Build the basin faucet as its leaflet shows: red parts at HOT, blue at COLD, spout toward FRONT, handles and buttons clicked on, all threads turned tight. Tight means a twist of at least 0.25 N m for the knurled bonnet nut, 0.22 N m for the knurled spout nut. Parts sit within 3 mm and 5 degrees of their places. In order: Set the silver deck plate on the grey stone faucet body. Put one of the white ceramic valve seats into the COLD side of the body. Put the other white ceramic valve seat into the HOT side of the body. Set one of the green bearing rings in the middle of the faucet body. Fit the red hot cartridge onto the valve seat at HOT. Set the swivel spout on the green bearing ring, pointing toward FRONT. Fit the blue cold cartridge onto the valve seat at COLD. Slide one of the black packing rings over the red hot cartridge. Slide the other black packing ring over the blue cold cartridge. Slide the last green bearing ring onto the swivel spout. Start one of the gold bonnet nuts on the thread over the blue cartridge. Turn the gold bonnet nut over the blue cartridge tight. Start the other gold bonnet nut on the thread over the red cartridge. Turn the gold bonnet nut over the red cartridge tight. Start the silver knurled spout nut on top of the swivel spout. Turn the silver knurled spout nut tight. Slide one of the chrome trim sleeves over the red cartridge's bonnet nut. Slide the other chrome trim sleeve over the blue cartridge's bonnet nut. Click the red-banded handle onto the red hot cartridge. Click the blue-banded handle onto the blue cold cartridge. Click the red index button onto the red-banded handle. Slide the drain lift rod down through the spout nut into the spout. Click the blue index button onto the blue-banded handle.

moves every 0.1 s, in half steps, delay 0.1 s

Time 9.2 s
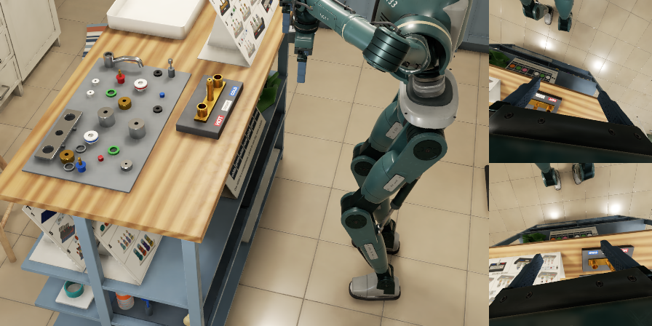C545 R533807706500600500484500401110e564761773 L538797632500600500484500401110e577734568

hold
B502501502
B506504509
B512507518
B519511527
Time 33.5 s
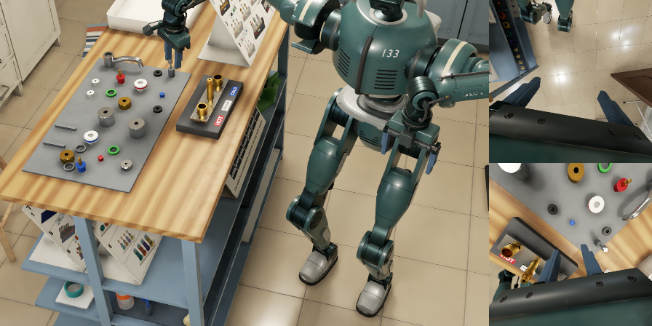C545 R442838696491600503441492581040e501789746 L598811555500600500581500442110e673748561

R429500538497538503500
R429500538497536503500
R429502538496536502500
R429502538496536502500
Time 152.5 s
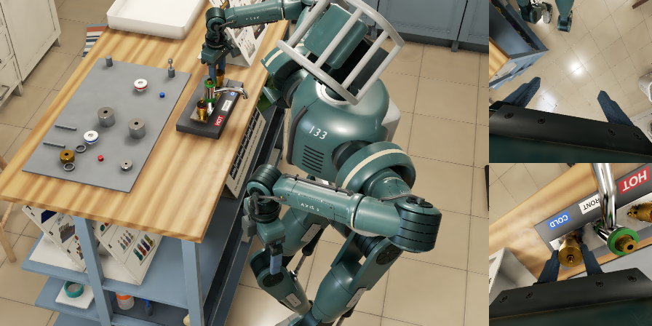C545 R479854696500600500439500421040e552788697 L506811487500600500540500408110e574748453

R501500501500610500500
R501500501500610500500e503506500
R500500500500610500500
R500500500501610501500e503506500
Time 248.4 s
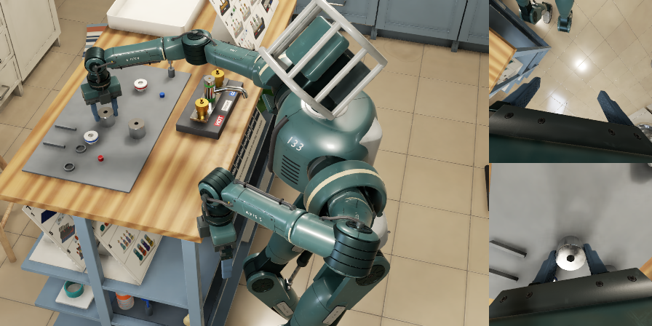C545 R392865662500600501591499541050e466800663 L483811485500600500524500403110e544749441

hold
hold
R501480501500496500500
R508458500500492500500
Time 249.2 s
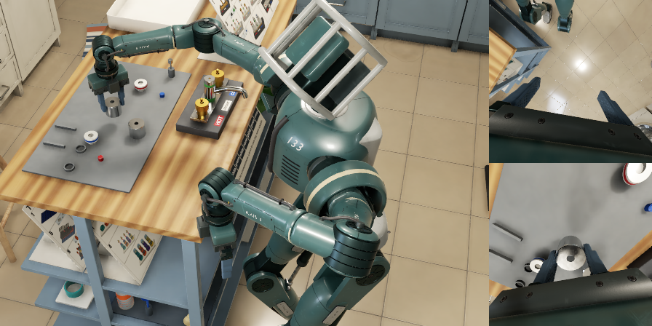C545 R401853662499600501584500554049e473796671 L483811485500600500524500403110e544749441

R599472499499472499500
R602474499500472497500
R600474498500470497500
R599476496499470499500
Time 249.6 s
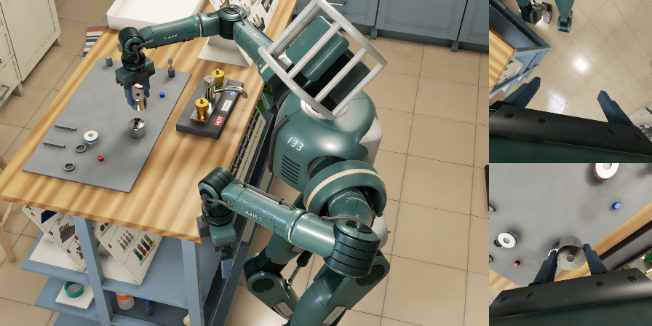C545 R422847661499600501571500571049e490793684 L483811485500600500524500403110e544749441

R600476498499472499500
R602474499500472497500
R600474498500472497500
R600474498499472499500e588500517
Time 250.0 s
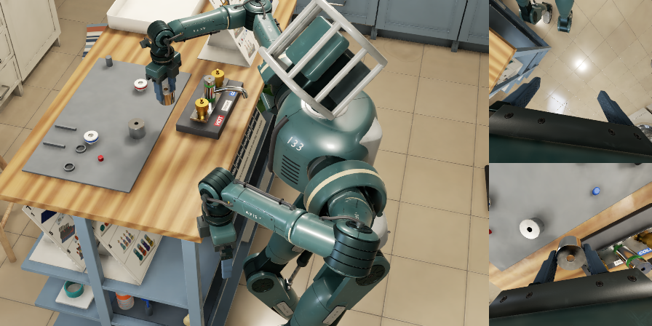C545 R443841661499600501554500584049e508791691 L483811485500600500524500403110e544749441

R599476499499472499500e588506511
R592480498500472500500e584506504
R571490497500476497500e565502500
R545502498500484497500e542502498
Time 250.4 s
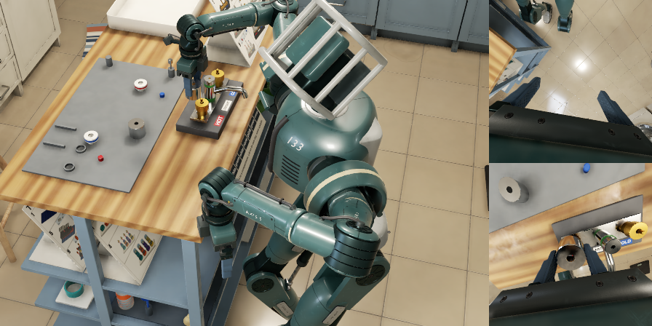C545 R464836660499600501536500593049e528791693 L483811485500600500524500403110e544749441

R520506499
R506502500
R501500501500498500500
R500500500
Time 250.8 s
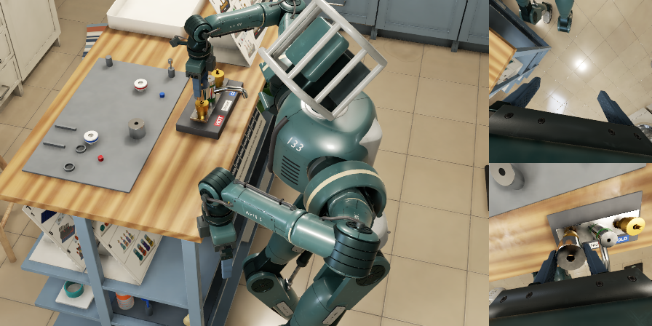C545 R467837660500600500531500595050e533792693 L483811485500600500524500403110e544749441

R500500500500500500500
R500502500
R499512501
R499524501
R499530501
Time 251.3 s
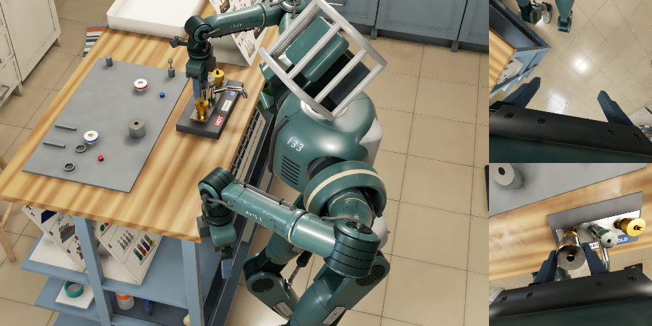C545 R467838660500600500530500595050e533792693 L483811485500600500524500403110e544749441

R499530501
R500530500
R500532500
R500536500
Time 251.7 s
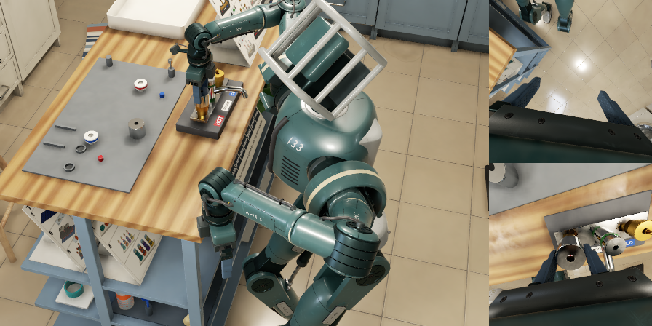C545 R467845660500600500530500595050e534791693 L483811485500600500524500403110e544749441

R500540500
R500532500
R500522500
R500510500
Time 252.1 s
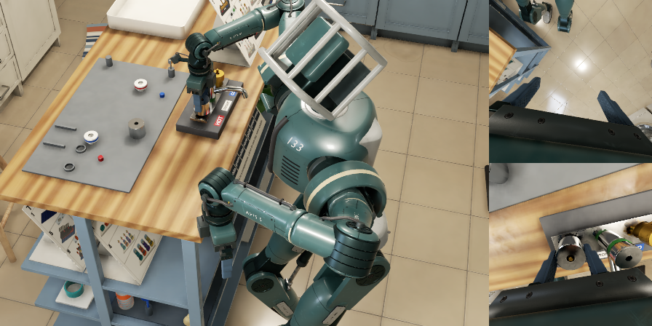C545 R467853660500600500530500595050e533790693 L483811485500600500524500403110e544749441

hold
hold
R500500500500500500510
hold
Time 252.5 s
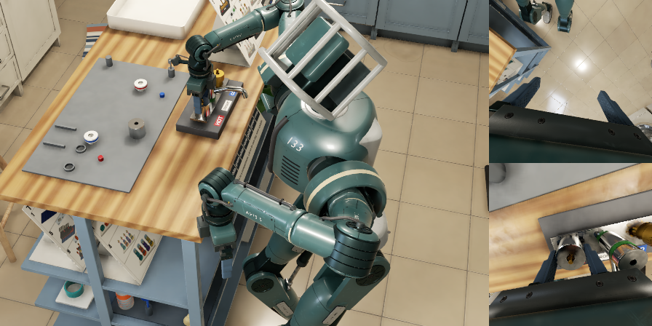C545 R467854660500600500530500595050e533790693 L483811485500600500524500403110e544749441

hold
hold
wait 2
R500478500e500510500
R499456499
